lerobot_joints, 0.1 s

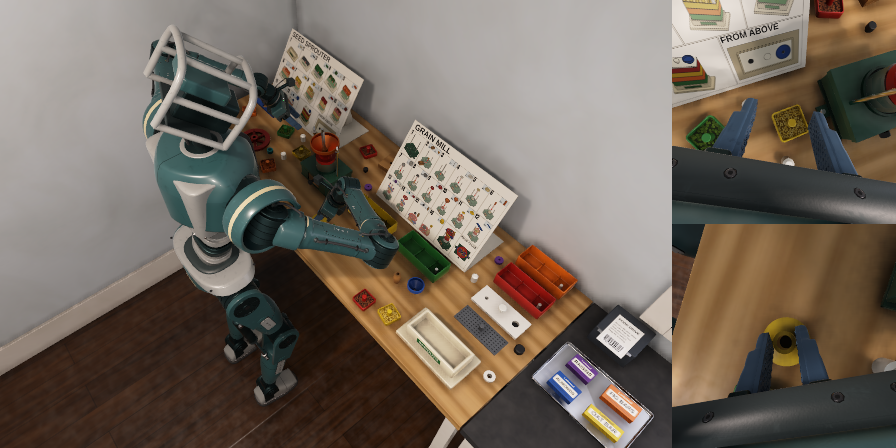R joints 58 34 -90 100 -95 61 -59, 346 -33 27, -24 42 -88, 87 50 0, 24. L joints 95 71 -117 112 -108 35 19, 492 286 145, 49 -29 -82, -50 -87 0, 53. Torso joints 491. Base. Camera -276 -902 1371, 38 48 -79, 78 -63 0
{"right_j1.pos": 58.1, "right_j2.pos": 34.1, "right_j3.pos": -90.3, "right_j4.pos": 100.1, "right_j5.pos": -94.5, "right_j6.pos": 60.7, "right_j7.pos": -59.5, "right_grip.pos": 22, "left_j1.pos": 95.4, "left_j2.pos": 70.9, "left_j3.pos": -117.4, "left_j4.pos": 111.8, "left_j5.pos": -108.4, "left_j6.pos": 35.0, "left_j7.pos": 19.1, "left_grip.pos": 48, "t1.pos": 490.9, "forward.pos": 0.0, "left.pos": 0.0, "turn_left.pos": 0.0}

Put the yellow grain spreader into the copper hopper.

{"right_j1.pos": 58.1, "right_j2.pos": 34.1, "right_j3.pos": -90.3, "right_j4.pos": 100.1, "right_j5.pos": -94.5, "right_j6.pos": 60.7, "right_j7.pos": -59.5, "right_grip.pos": 1, "left_j1.pos": 95.3, "left_j2.pos": 70.9, "left_j3.pos": -117.4, "left_j4.pos": 111.7, "left_j5.pos": -108.4, "left_j6.pos": 35.0, "left_j7.pos": 19.1, "left_grip.pos": 48, "t1.pos": 490.9, "forward.pos": -0.1, "left.pos": 0.0, "turn_left.pos": 0.0}
